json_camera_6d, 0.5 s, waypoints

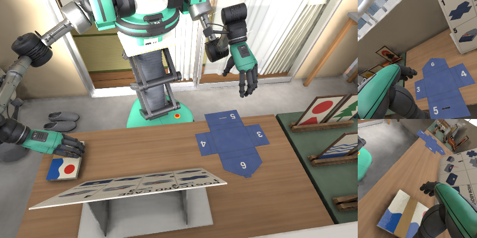R -419 112 698, -3 59 80, 100 -5 8, 96, tips 15 -23 117, 21 117 118, 4 116 119, -13 117 115, -28 114 95. L 199 -128 695, -2 61 79, -42 -72 55, 96, tips 15 12 123, 21 -106 124, 4 -106 125, -13 -107 122, -28 -104 102. Base. Camera 695, 2 -61 -79
{"right": {"position": [-0.419, 0.112, 0.698], "rotation": [-0.090, -0.802, 0.590, 0.996, -0.055, 0.077], "gripper": 0.096, "thumb": [0.015, -0.023, 0.117], "index": [0.021, 0.117, 0.118], "middle": [0.004, 0.116, 0.119], "ring": [-0.013, 0.117, 0.115], "little": [-0.028, 0.114, 0.095]}, "left": {"position": [0.199, -0.128, 0.695], "rotation": [-0.907, 0.325, -0.268, -0.421, -0.722, 0.548], "gripper": 0.096, "thumb": [0.015, 0.012, 0.123], "index": [0.021, -0.106, 0.124], "middle": [0.004, -0.106, 0.125], "ring": [-0.013, -0.107, 0.122], "little": [-0.028, -0.104, 0.102]}, "base": [0.000, 0.000, 0.000]}

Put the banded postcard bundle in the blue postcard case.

{"right": {"position": [-0.417, 0.139, 0.706], "rotation": [-0.088, -0.802, 0.591, 0.996, -0.053, 0.076], "gripper": 0.096, "thumb": [0.015, -0.014, 0.121], "index": [0.021, 0.111, 0.120], "middle": [0.004, 0.113, 0.120], "ring": [-0.013, 0.114, 0.118], "little": [-0.028, 0.111, 0.098]}, "left": {"position": [0.199, -0.128, 0.695], "rotation": [-0.907, 0.325, -0.268, -0.421, -0.723, 0.548], "gripper": 0.096, "thumb": [0.015, 0.012, 0.123], "index": [0.021, -0.106, 0.124], "middle": [0.004, -0.106, 0.125], "ring": [-0.013, -0.107, 0.122], "little": [-0.028, -0.104, 0.102]}, "base": [0.000, 0.000, 0.000]}
